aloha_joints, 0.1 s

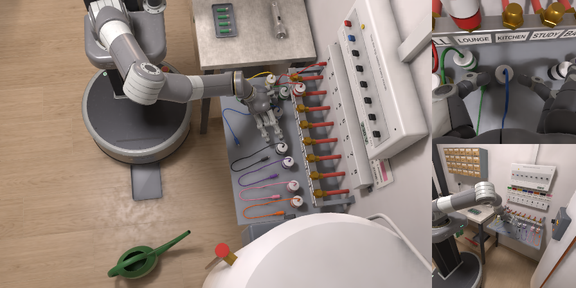R joints -13 64 57 114 52 -31 1, 342 600 52, 13 67 -73, 99 -16 3, 53, tips 0 -39 162, 30 124 157, 0 37 164, -30 124 157. Torso joints 735. Base. Camera 955 191 1597, -30 9 -95, 11 99 6
[-0.234, 1.109, 0.989, 1.994, 0.901, -0.537, 0.018, 0.35, 0.000, -0.039, 0.162, 0.030, 0.124, 0.157, 0.000, 0.037, 0.164, -0.030, 0.124, 0.157, 0.735, 0.000, 0.000, 0.000]

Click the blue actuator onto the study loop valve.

[-0.264, 1.144, 0.974, 1.952, 0.889, -0.541, 0.018, 0.35, 0.000, -0.039, 0.162, 0.030, 0.124, 0.158, 0.000, 0.037, 0.164, -0.030, 0.124, 0.158, 0.736, 0.000, 0.000, 0.000]
